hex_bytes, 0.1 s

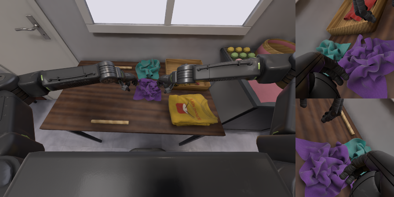R 83 453 347, 0 100 -1, -56 1 83, 39, tips 13 14 104, 18 65 105, 3 65 105, -10 65 102, -23 66 92. L -92 453 360, 0 100 -1, -60 -1 -80, 39, tips 13 -15 104, 17 -66 105, 3 -66 105, -11 -66 102, -23 -70 92. Base. Head 0 58. Camera 1336, 0 85 53, 100 0 0

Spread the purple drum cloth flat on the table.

80D8288A07FF80185F9108007EE7FF8007F37FF80080080080080080080080080080E7CB8A28017FF7B2825800818800800800800800800800800800800800800800800800800800800
